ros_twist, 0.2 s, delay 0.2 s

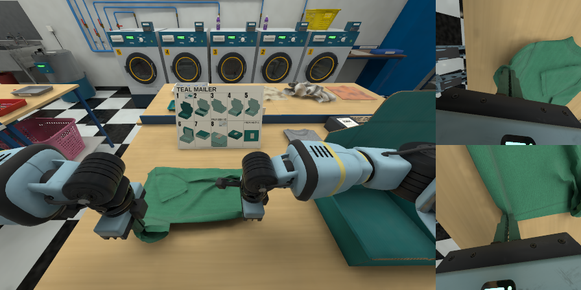R 394 -89 40, 0 1 -100, 100 -1 0, 4. L 337 213 88, -4 0 -100, 100 0 -4, 2. Base. Head 0 42. Camera 191 0 513, 74 0 -67, 0 -100 0

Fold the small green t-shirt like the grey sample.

right_twist: {linear: {x: 0.036, y: -0.001, z: 0.017}, angular: {x: 0.00, y: 0.00, z: 0.00}}
right_gripper: {position: 0.000}
left_twist: {linear: {x: 0.109, y: -0.001, z: 0.052}, angular: {x: 0.00, y: -0.04, z: 0.00}}
left_gripper: {position: 0.005}
cmd_vel: {linear: {x: 0.000, y: 0.000}, angular: {z: 0.00}}
head: {pan: 0.00, tilt: 0.00}
